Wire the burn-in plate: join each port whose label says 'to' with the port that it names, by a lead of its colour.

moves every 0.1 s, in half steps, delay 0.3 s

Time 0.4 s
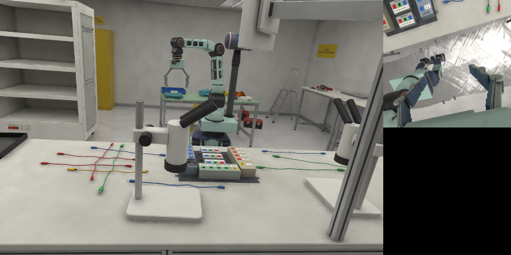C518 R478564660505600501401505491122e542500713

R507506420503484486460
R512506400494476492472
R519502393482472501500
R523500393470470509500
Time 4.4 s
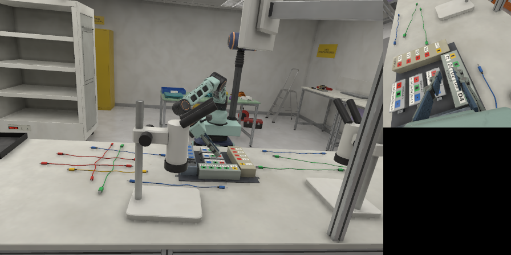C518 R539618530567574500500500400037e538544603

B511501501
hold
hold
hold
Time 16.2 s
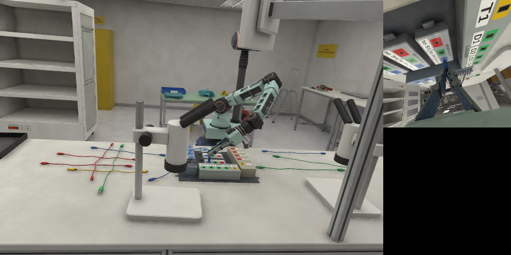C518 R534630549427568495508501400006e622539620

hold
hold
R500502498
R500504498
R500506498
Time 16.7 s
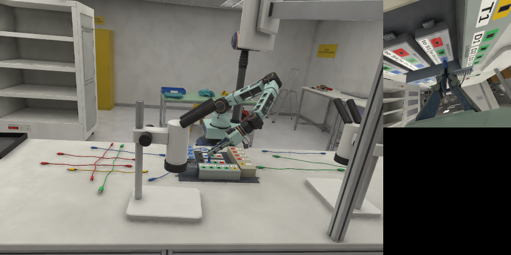C518 R534630549427568495508501400005e622539620

R500508500
R500510500
R500512500
R500512500
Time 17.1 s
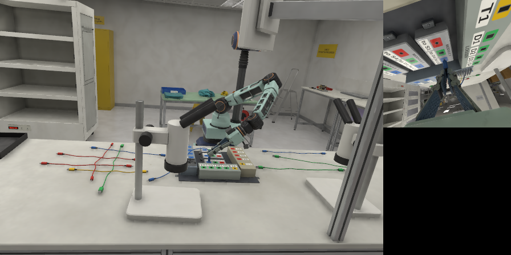C518 R534630549426568495508501400005e622540619

R500514500
R500514500
R500514500
R500514500
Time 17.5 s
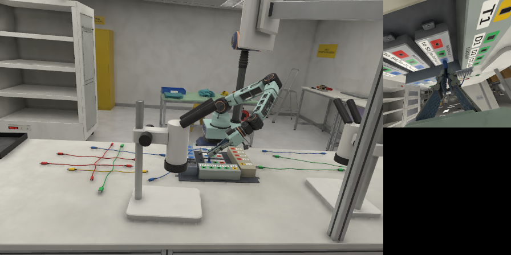C518 R534631549426567495508501400005e622540619

R500516500
R500518500
R500502498500500500500
hold
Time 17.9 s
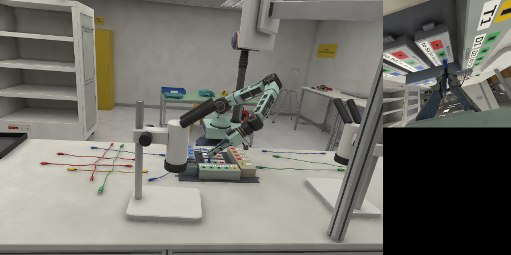C518 R534632549426567495508500400005e622541619

hold
hold
R500502500
hold
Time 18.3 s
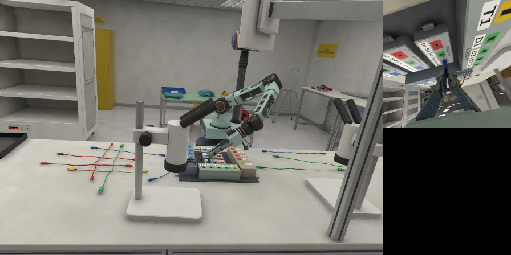C518 R534632549426567495508501400005e622541619

R500502500500500498518
hold
hold
hold
R500500502
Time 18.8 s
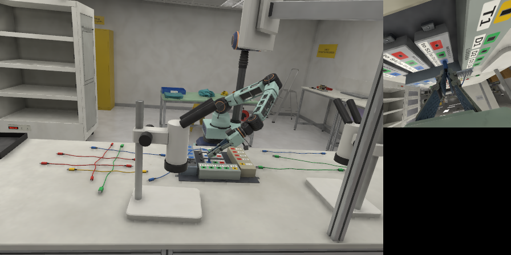C518 R534632549426568495508500400012e622541619

hold
hold
R504494500
R524464501
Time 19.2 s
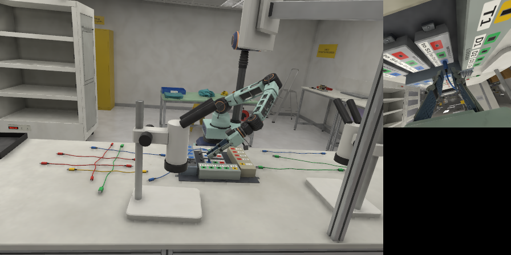C518 R534632549427568495508500400024e622540619

R538428500500500500512
R518404495
R481398485500500498500e465452516
R438420466500496496500e453460487
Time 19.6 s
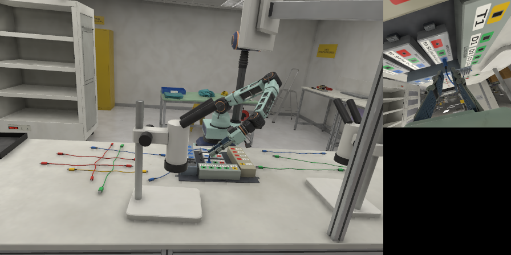C518 R538627549427568494508500400024e622538621

R411448451502490496500e444470463
R399476446502482498500
R397488446500474498500
R395496448500470498500
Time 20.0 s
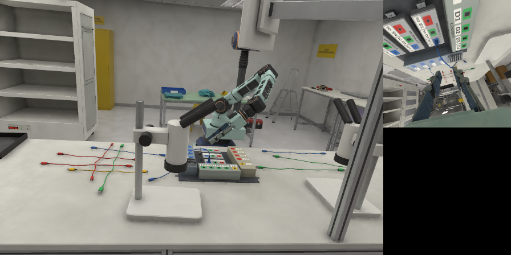C518 R531608544428569493510500401036e615528625

R395502446500468496500
R397510444502468496500
R399518446502468496500e404488460
R401534448500468496500
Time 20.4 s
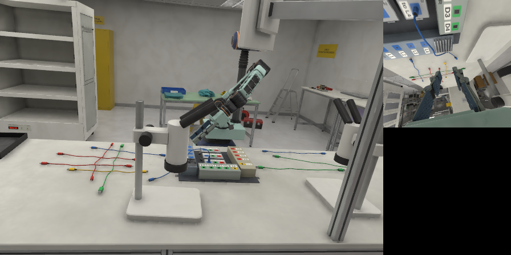C518 R508606532433571481529501404036e599522616

R409552453500470496500
R424576462500474496500
R442598469500478498500
R463600478500486498500
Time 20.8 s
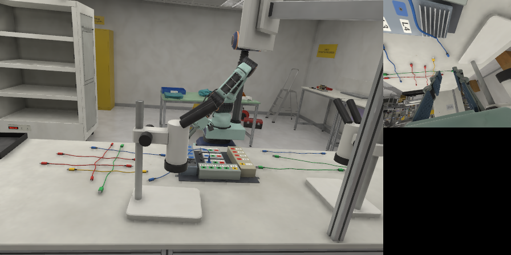C518 R489609522440573469547501412036e578519607

R481588487
R492554494
hold
hold
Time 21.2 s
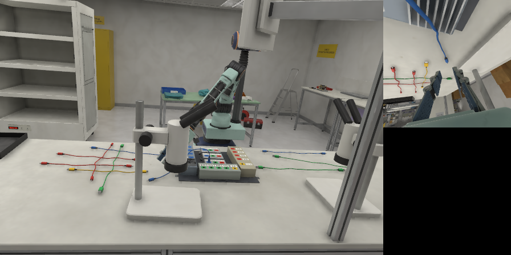C518 R476628514446575461560501420036e561525597

hold
hold
hold
R490514493500500498497
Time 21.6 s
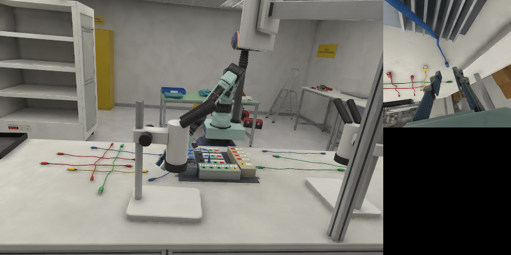C518 R475633514447574460560500420036e559529593

R479528485502500496500
R469542478506500492497
R469544476506500492500
R473544480502500494500
R483538485
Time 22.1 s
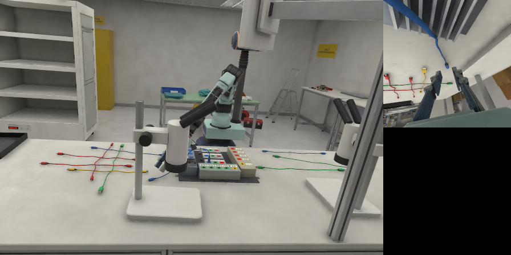C518 R473636512447575461560500420033e556531592

R490522491
hold
hold
R498504502502500500500
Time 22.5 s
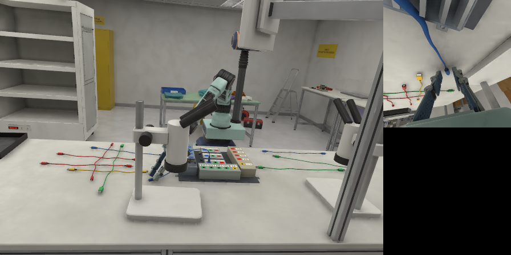C518 R467645507451579463560500420033e546538587

R498508502
R496512502502500500500
R496514502
R498502500
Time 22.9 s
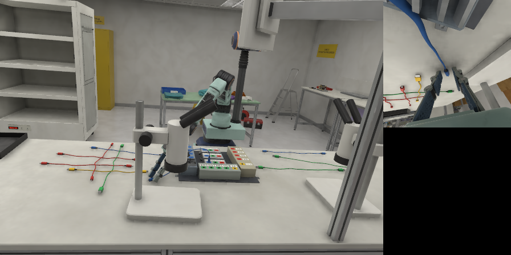C518 R467645507451579462560500420033e545538587

hold
hold
R500502502
hold
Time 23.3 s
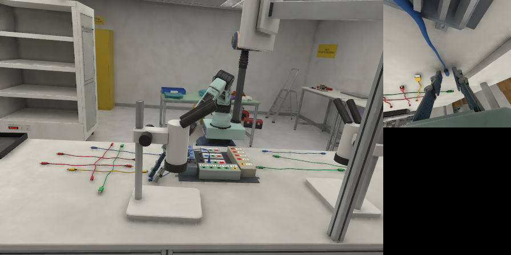C518 R467645507451579462561500420033e545538587

hold
R498502502502500500467
hold
hold
R500502502
